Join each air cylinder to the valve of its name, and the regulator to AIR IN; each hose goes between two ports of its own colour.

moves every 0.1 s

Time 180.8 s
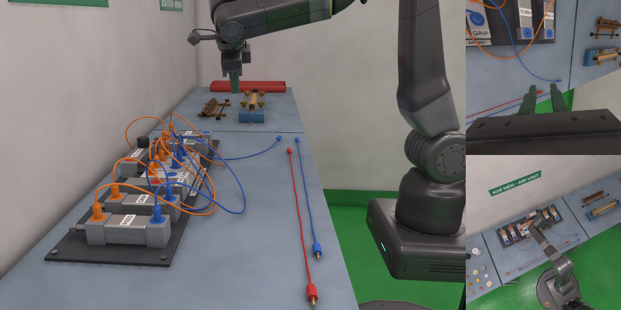C521 R502543503508584553497447585024e583469457

R528501537501487486500
R528501537500487486500
R528500537500487486500
R528501536501487486500
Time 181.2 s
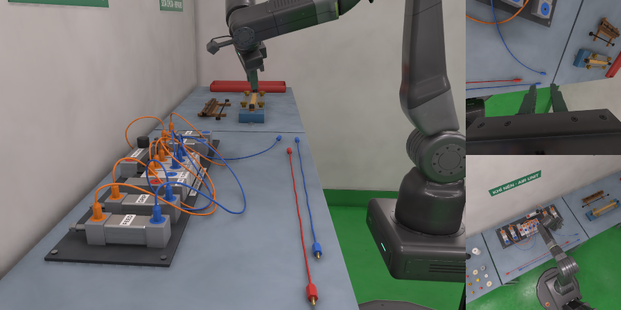C521 R514543520515581556469450581024e588468461

R526504534501487486500
R524507532500487486500
R522512528500487486500
R520518524501487486500
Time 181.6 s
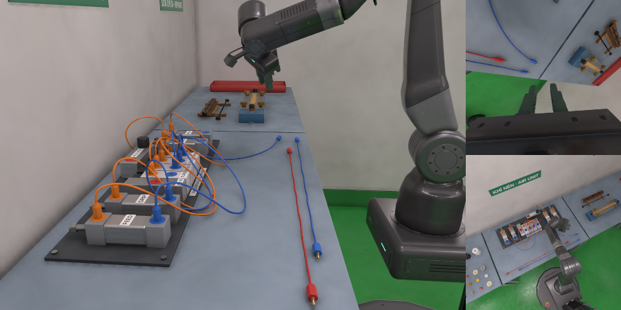C521 R523547533520578559446458573024e589468464

R516524520501487486500
R513529517500488486500
R511534513500488486500
R509539509500487487500
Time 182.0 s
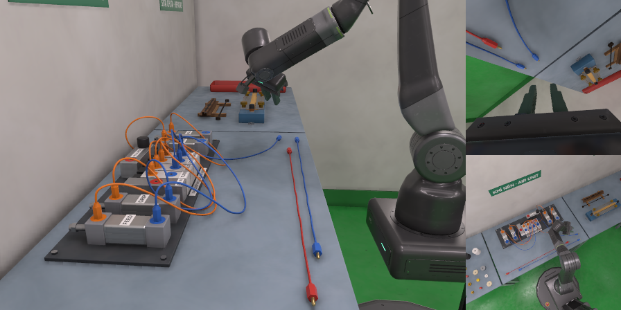C521 R529562541525572564423474559024e584470468

R508541507500487487500
R507542506500487486500
R505539506500487486500
R505533507500487487500
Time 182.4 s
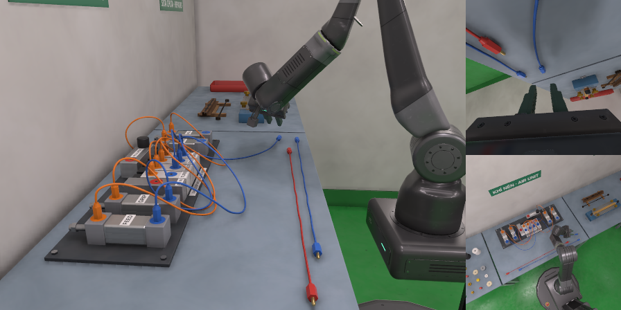C521 R532580544527567570409493542024e573475473

R504522505500490490500
R502513503500494494500
R501505501500497497500
hold
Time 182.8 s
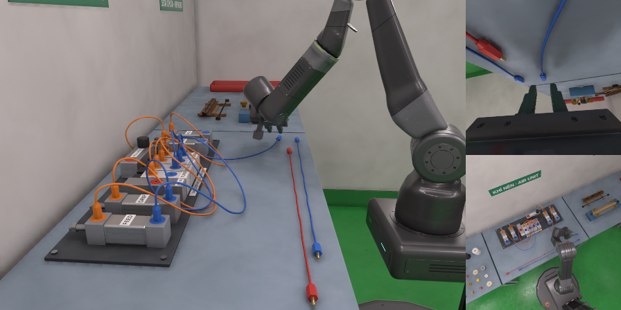C521 R533585546526564572406501534024e568478476

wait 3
R501499499
hold
hold
R503503506500499501500
R506507513
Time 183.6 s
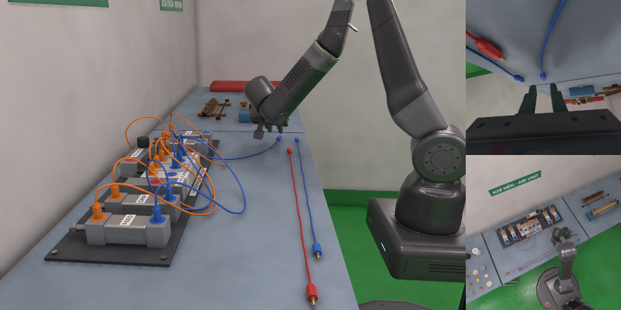C521 R533585546526565572406500534024e568478476

R508511519500498500500
R508513521501498500500
R507513517501498500500
R505512511500499500500
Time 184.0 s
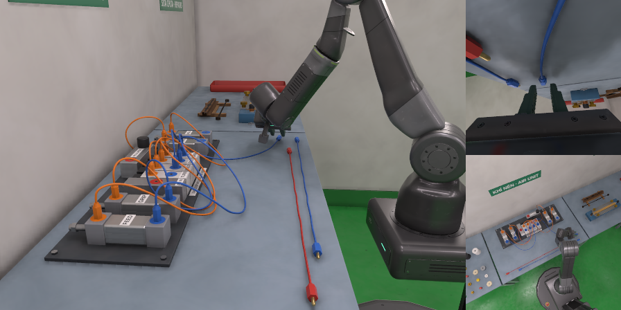C521 R536591555524564573405500531024e566480483

R503510506
R502507503
hold
hold
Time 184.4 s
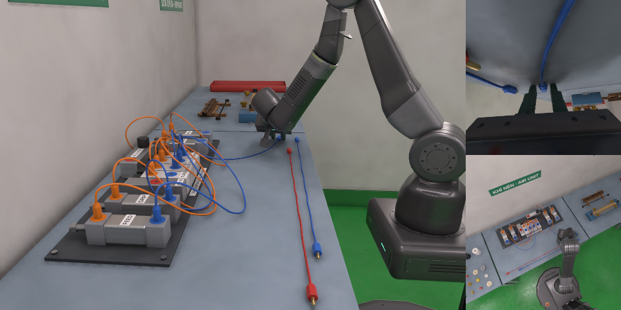C521 R537595557524564573405500531024e565482486

hold
R501499499500500500476
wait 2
R500500500
hold
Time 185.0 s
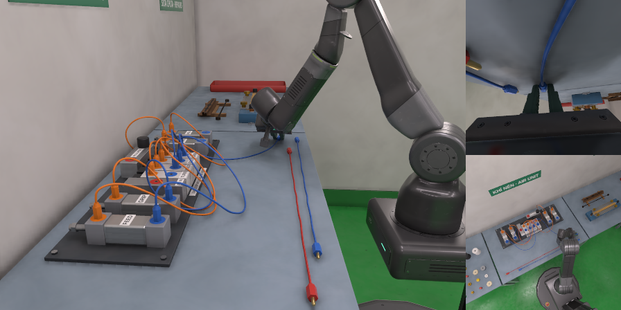C521 R537595557524564573405500531014e565482486

hold
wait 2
R500491497499500501500
R498481494497501503500
R495470492494502505500
